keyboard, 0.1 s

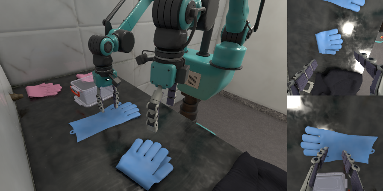R -143 384 541, 1 100 0, -86 1 -51, 48. L 57 268 333, 0 100 0, 48 0 88, 116. Camera 450, 1 52 85, 100 -2 0

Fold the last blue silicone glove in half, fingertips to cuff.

R> f9
